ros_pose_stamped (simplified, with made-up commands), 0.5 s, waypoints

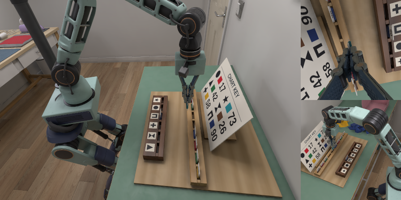R 507 -198 154, 1 -1 -100, -97 26 -2, 0. Camera 333 -673 592, 4 75 -66, 99 -14 -9
pose: {position: {x: 0.5074, y: -0.1979, z: 0.1540}, orientation: {x: -0.609, y: 0.793, z: -0.008, w: 0.002}}
gripper: {position: 0.0003}

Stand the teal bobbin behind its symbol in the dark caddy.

pose: {position: {x: 0.4351, y: -0.0690, z: 0.1373}, orientation: {x: -0.609, y: 0.793, z: -0.006, w: 0.001}}
gripper: {position: 0.0000}
